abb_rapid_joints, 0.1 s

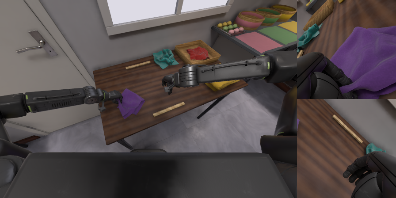R joints 103 45 -118 127 47 -56 79, 462 -100 899, 0 -1 -100, 94 35 -1, 50, tips 13 8 104, 17 71 105, 3 71 105, -10 71 102, -23 72 92. L joints 76 64 -111 112 62 -19 9, 449 188 773, 5 -7 -100, -62 78 -9, 0, tips 14 -30 104, 18 -42 105, 4 -42 105, -11 -39 103, -23 -40 92. Torso joints 680. Base. Head 0 58. Camera 122 0 1336, 53 0 -85, 0 -100 0
T_ROB_R: MoveAbsJ [103.1,44.8,-118.1,127.3,47.2,-56.4,78.8], vmax, fine, tool0;
T_ROB_R: g_MoveTo 50.3;
T_ROB_R: Set_thumb [12.5,7.8,104.2];
T_ROB_R: Set_index [17.4,70.5,105.4];
T_ROB_R: Set_middle [3.2,70.9,105.4];
T_ROB_R: Set_ring [-10.2,70.9,102.2];
T_ROB_R: Set_little [-23.4,72.4,91.9];
T_ROB_L: MoveAbsJ [75.6,63.8,-111.5,112.1,62.3,-19.5,8.8], vmax, fine, tool0;
T_ROB_L: g_MoveTo 0.0;
T_ROB_L: Set_thumb [13.6,-30.2,103.6];
T_ROB_L: Set_index [18.0,-42.1,105.4];
T_ROB_L: Set_middle [3.9,-41.6,104.9];
T_ROB_L: Set_ring [-10.8,-38.5,102.6];
T_ROB_L: Set_little [-22.9,-39.7,92.0];
Set_torso [680.5];
Set_base [0.0,0.0,0.0];
Set_head [0.1,57.9];

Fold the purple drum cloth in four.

T_ROB_R: MoveAbsJ [103.1,44.7,-118.1,127.2,47.2,-56.4,78.8], vmax, fine, tool0;
T_ROB_R: g_MoveTo 50.6;
T_ROB_R: Set_thumb [12.6,7.9,104.2];
T_ROB_R: Set_index [18.0,71.3,105.4];
T_ROB_R: Set_ring [-10.1,70.7,102.2];
T_ROB_R: Set_little [-23.2,71.8,91.5];
T_ROB_L: MoveAbsJ [75.8,63.9,-111.5,112.5,62.3,-20.1,8.8], vmax, fine, tool0;
T_ROB_L: Set_thumb [14.6,-49.2,95.6];
T_ROB_L: Set_index [16.4,-30.2,100.3];
T_ROB_L: Set_middle [4.2,-36.2,102.8];
T_ROB_L: Set_ring [-10.7,-38.3,102.5];
T_ROB_L: Set_little [-22.9,-40.4,91.9];
Set_head [0.2,57.8];
